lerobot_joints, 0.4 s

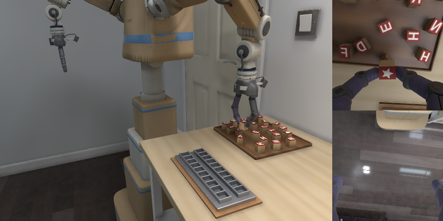R joints 121 8 -122 98 -59 26 88, 388 -129 251, 0 0 -100, 0 100 0, 126, tips 0 -74 146, 0 74 147. L joints 149 82 69 120 55 -11 -18, -125 515 86, 0 0 -100, -3 100 0, 19, tips 0 18 145, 0 -18 146. Torso joints 580. Base. Camera 411 1083 395, -38 -86 -33, -91 42 -5
{"right_j1.pos": 121.0, "right_j2.pos": 8.3, "right_j3.pos": -121.8, "right_j4.pos": 98.2, "right_j5.pos": -59.3, "right_j6.pos": 26.3, "right_j7.pos": 88.5, "right_grip.pos": 100, "right_thumb_x.pos": 0.0, "right_thumb_y.pos": -74.4, "right_thumb_z.pos": 146.1, "right_index_x.pos": 0.0, "right_index_y.pos": 73.6, "right_index_z.pos": 146.7, "left_j1.pos": 148.6, "left_j2.pos": 81.9, "left_j3.pos": 68.7, "left_j4.pos": 119.5, "left_j5.pos": 54.6, "left_j6.pos": -11.0, "left_j7.pos": -17.8, "left_grip.pos": 15, "left_thumb_x.pos": 0.0, "left_thumb_y.pos": 17.7, "left_thumb_z.pos": 145.3, "left_index_x.pos": 0.0, "left_index_y.pos": -17.5, "left_index_z.pos": 146.0, "t1.pos": 579.5, "forward.pos": 0.0, "left.pos": 0.0, "turn_left.pos": 0.0}

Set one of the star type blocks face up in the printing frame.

{"right_j1.pos": 120.6, "right_j2.pos": 8.4, "right_j3.pos": -121.9, "right_j4.pos": 98.4, "right_j5.pos": -59.1, "right_j6.pos": 25.8, "right_j7.pos": 88.6, "right_grip.pos": 100, "right_thumb_x.pos": 0.0, "right_thumb_y.pos": -74.4, "right_thumb_z.pos": 146.1, "right_index_x.pos": 0.0, "right_index_y.pos": 73.6, "right_index_z.pos": 146.8, "left_j1.pos": 149.8, "left_j2.pos": 70.0, "left_j3.pos": 87.5, "left_j4.pos": 108.6, "left_j5.pos": 33.2, "left_j6.pos": 1.4, "left_j7.pos": 35.4, "left_grip.pos": 3, "left_thumb_x.pos": 0.0, "left_thumb_y.pos": 7.6, "left_thumb_z.pos": 141.3, "left_index_x.pos": 0.0, "left_index_y.pos": -2.5, "left_index_z.pos": 140.0, "t1.pos": 582.5, "forward.pos": 0.0, "left.pos": 0.0, "turn_left.pos": 0.0}
